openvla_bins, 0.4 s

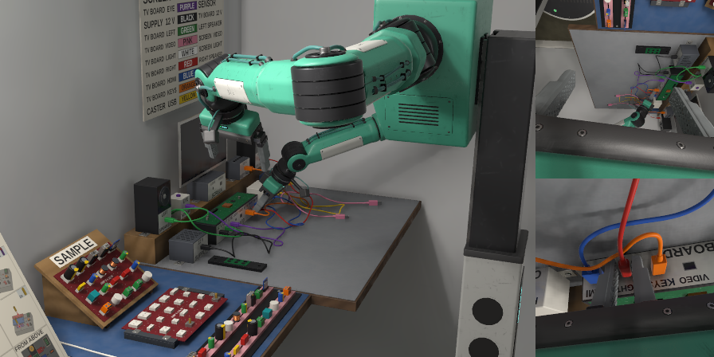R -28 88 2367, -52 73 43, -37 27 -89, 17. L -59 -42 1577, 14 69 71, -89 -23 40, 110. Base. Camera 803, 1 -96 -29

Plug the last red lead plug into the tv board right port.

128 128 128 128 128 130 0 128 128 128 128 128 128 255 128 128 128
